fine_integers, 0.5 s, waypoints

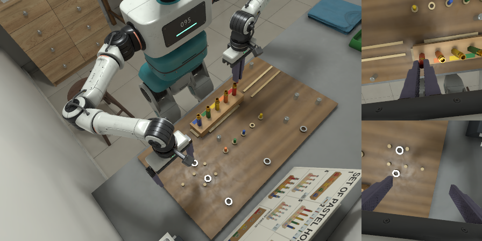R 494 -358 175, 0 0 -100, 6 -100 0, 128. L 357 72 180, 1 0 -100, 6 -100 0, 10. Base. Camera 809 -448 970, -48 24 -84, 62 77 -14
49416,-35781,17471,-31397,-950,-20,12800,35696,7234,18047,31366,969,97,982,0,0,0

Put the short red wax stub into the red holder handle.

49427,-35790,17457,-31403,-950,-21,12800,35506,7297,17540,31381,964,19,702,-1,-1,-2
